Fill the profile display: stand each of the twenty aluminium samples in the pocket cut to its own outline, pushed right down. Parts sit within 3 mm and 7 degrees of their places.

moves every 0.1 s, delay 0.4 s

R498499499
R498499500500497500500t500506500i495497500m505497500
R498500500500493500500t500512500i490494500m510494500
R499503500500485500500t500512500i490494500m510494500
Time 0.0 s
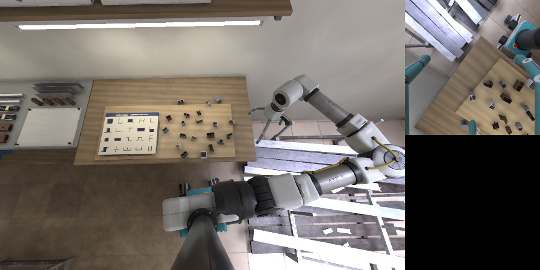C569 R577712347500600500401500485175t500404700i583548700m417548700e637635281

R499506501500475500500t500511500i491495500m509495500
R499509501500466500500t500511500i490495500m510495500
R498511502501460500500t500511500i491495500m509495500
R498513502501458500500t500511500i491495500m509495500
R498513502501457500500t500511500i491494500m509494500
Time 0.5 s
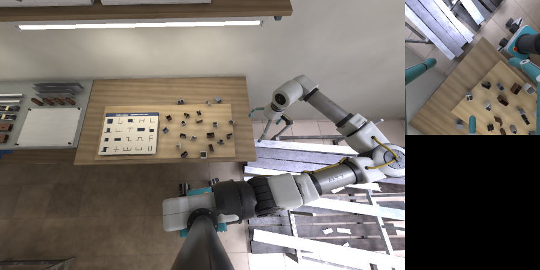C569 R577713347500600500403500474154t500417700i572541700m428541700e636635282

R498514501500456500500t500511500i491494500m509494500
R498514502500456500500t500511500i490494500m510494500
R498514502500456500500t500511500i490495500m510495500e501507502
R498513502501456500500t500511500i490495500m510495500e500509503
R498514502501456500500t500512500i490494500m510494500e501509502
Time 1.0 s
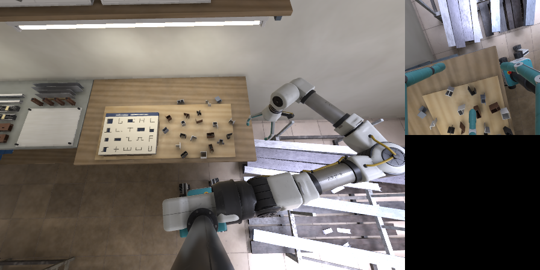C569 R577718348500600500435500424117t500436700i557533700m443533700e636635283

R498514502501456500500t500512500i490494500m510494500e501506501
R498514502500456500500t500512500i490494500m510494500e500505503
R498514502500456500500t500512500i489494500m511494500
R498514502500456500500t500513500i489494500m511494500
R499514502501456500500t500513500i489494500m511494500
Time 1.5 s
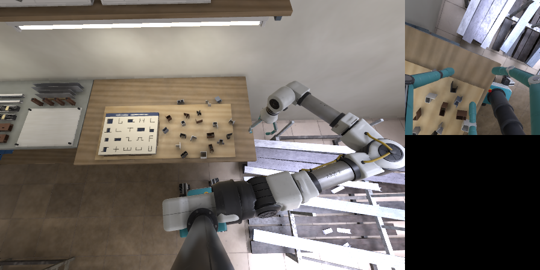C569 R576725349500600500495500400080t500456700i541524700m459524700e635635285

R499514502501456500500t500513500i489494500m511493500
R498514502500456500500t500506500i489493500m511493500
R498514502500456500500t500506500i495497500m505497500
R498514502500456500500i495497500m505497500
R499514501500457501500t500507498i494496498m507496498
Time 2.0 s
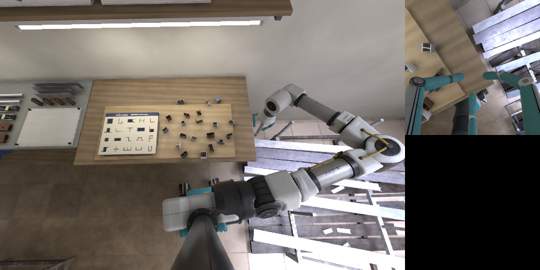C569 R576732350500600500558500418039t500477700i524514700m476514700e634634288

R499513501500457501500t500513496i484491494m516491494
R498512501500462501500t500499500i499500500m500501500e501507502
R498511501501468500500i505503502m495503502e500507503
R498508501501478500500m493504503
R499505500501488500500
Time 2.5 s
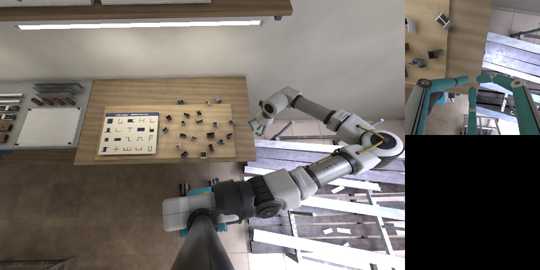C569 R576738352500600499596500471012t500488699i511506699m489506699e633633292

R499502499500495500500
hold
hold
R499499499
hold
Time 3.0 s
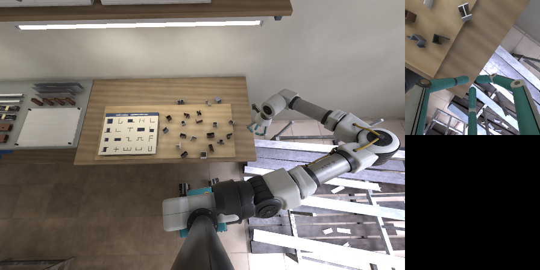C569 R576743352500600500600500508017t500485699i513507699m487507700e632634294

hold
hold
hold
R498498498
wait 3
B500501500
B503505500
B507514500
B512524500
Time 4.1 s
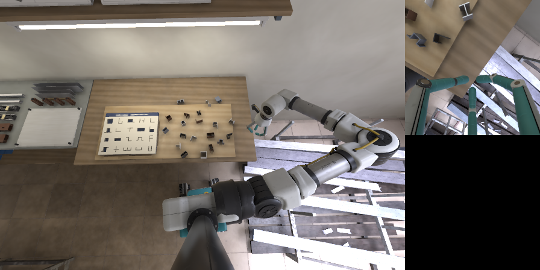C569 R576743352500600500600500508017t500485699i513507699m487507700e632634294

B517533500
B521541499
B525548499
B527553500
B529556500
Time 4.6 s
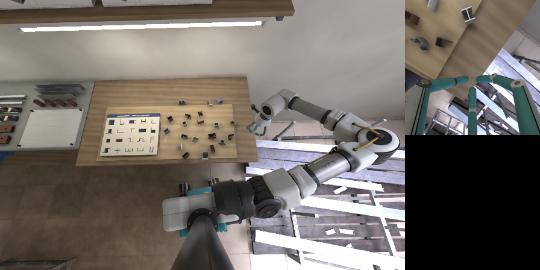C569 R573743352499600500600501508017t500485699i513507699m487507700e627633294

B531559500
B532560499
B532560499
B530559500
B528556500
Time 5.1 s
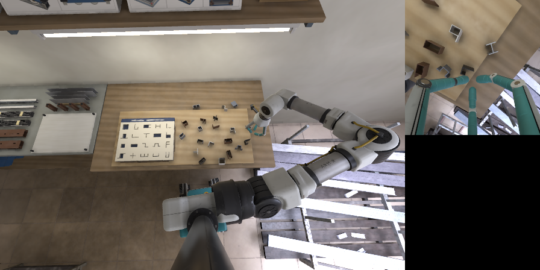C569 R573743352500600500600500509017t500485699i513507699m487507700e629632295

B526550500
B523544500
B519537500
B515528500
B510519500
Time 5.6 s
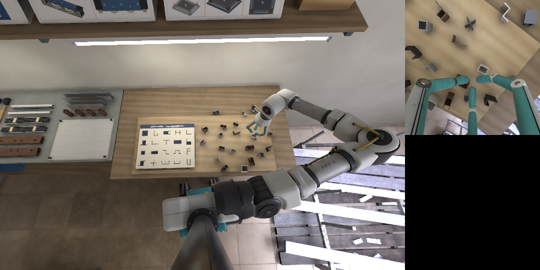C569 R576743352500600500600500508017t500485699i513507699m487507700e632633294

B505510500
hold
hold
hold
R498498499
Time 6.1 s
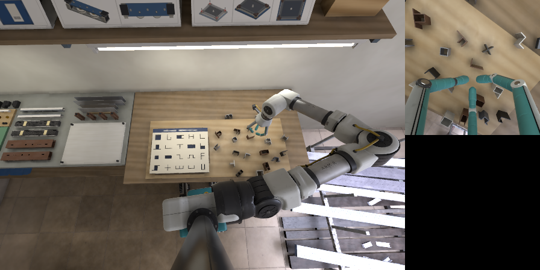C569 R578743352500600500600500509017t500485699i513507699m487507700e636635293

hold
hold
hold
hold
hold
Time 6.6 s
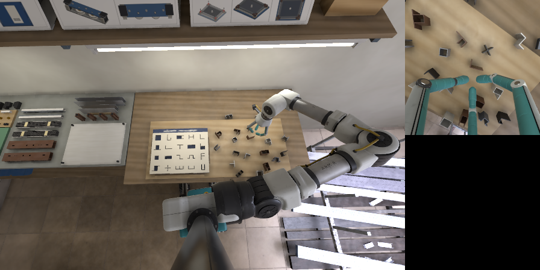C569 R576743352499600500600501508017t500485699i513507699m487507700e632634293

R499500499
R498504499
R498511499
R497525499
R497537499
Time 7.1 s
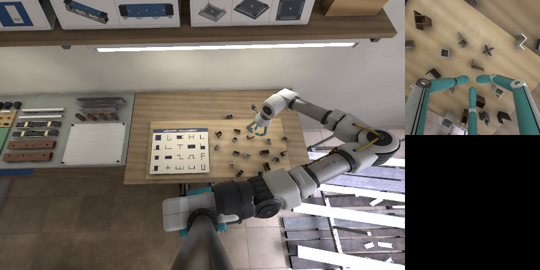C569 R576743352500600500600500508017t500485699i513507699m487507700e632634294

R497546499
R497546500
R498537499
R498525499
R498513498
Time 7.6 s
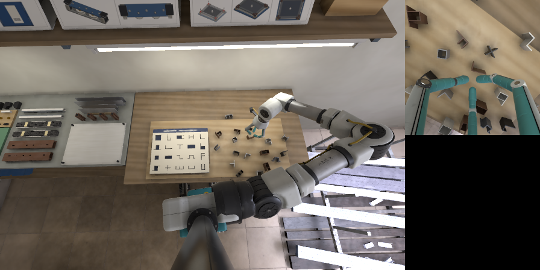C569 R575752352500600499600500509017t500485699i513507699m487507700e630633298

hold
R499500499
hold
hold
R499502499500499500500
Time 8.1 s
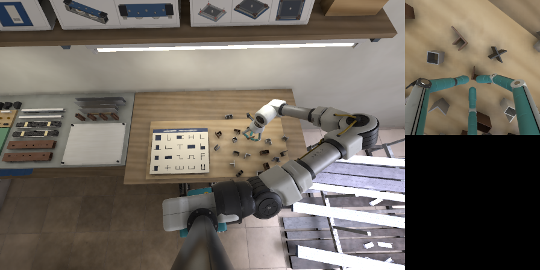C569 R575766352500600499600500509017t500485699i513507699m487507700e625635307

R498506500e497501505
R498511500e493500510
R498514499e492499512
R499512499
R500509499
hold
R499501499
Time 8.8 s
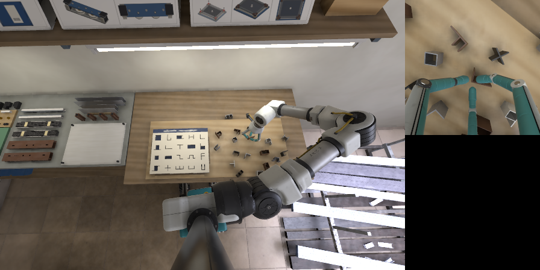C569 R574768352500600499600500509017t500485699i513507699m487507700e624634309

hold
Rt500502500i498499500m503498500
Rt500504500i496498500m505497500
Rt500504500
Rt500504500i496498500m505497500
Rt500504500i496498500m505497500
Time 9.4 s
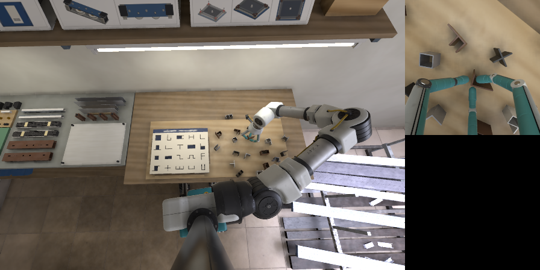C569 R574772352500600499600500509017t500485699i513507699m487507700e622635313

Rt500504500i496498500m505497500
Rt500505500i501500500m501500499
Rt500503499i495497498m506497497
Rt500504498i493496497m508496496
Rt500502498i492495497
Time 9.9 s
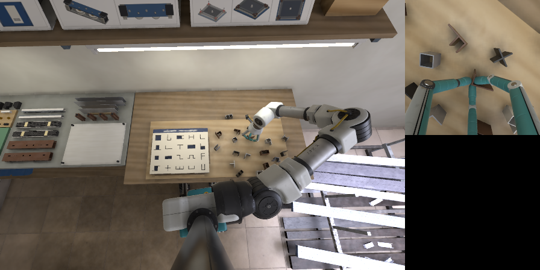C569 R574772352500600499600500509004t500491699i508505700m493503700e622635313

Rm507497498
Rt500503499i493497498
hold
hold
R499493499
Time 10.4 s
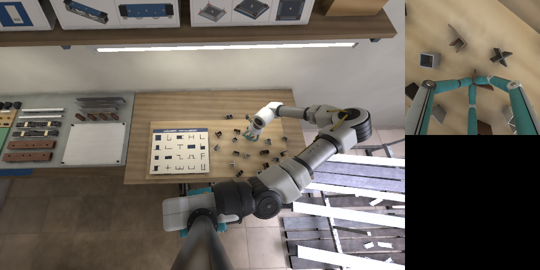C569 R574772352500600499600500509002t500493699i508504700m495503699e622635312

R499485499
R499469499
R499456498
R499447498
R499446498
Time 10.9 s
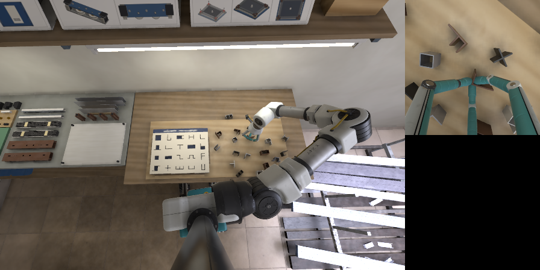C569 R574772352500600499600500509002t500493699i508504700m495502700e622635312

R499456499
R499469499
R499483499
hold
Ri493497497m507499498
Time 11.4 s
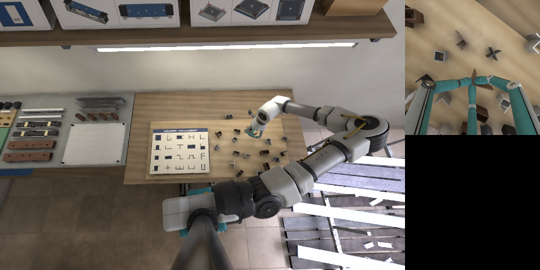C569 R575754352499600500600501509002t500493699i508504700m495502700e627630302

hold
hold
hold
hold
R501498499
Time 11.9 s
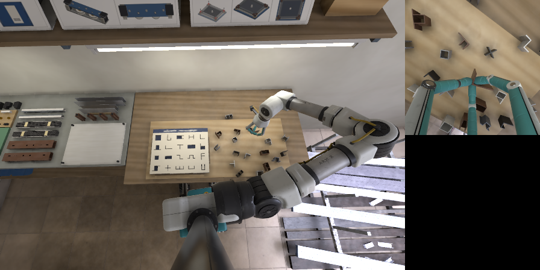C569 R575746352500600500600500509002t500493699i508504700m495503700e628628298

R504497498
R507496498501501500500
R509496497500502500500e507504488
R511496497500503500500e506502488
R512495498500503499500e506502488
R513495497500503499500e507504486
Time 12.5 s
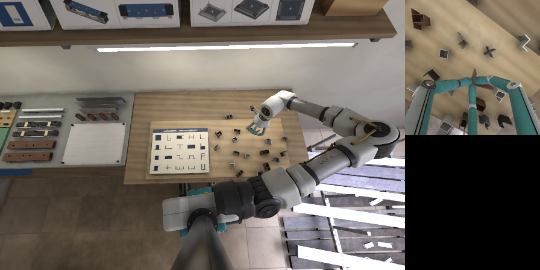C569 R576746352500600499600500509002t500493699i508504700m495503700e629628298

R514495496500503499500e508504484
R515495495500504500500e509505481
R515494495500504500500e508505482
R515495494500504500500e509506480
R515496493500504499500
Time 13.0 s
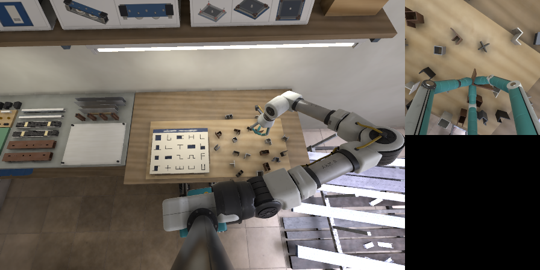C569 R581745352500600500600500505002t500493699i508505700m495503700e631629293

R515497492500504499500
R515497492500504499500e507506482
R513498491500504499500e508510481
R511499491500504499500e509513480
R509501490500504500500e507514483
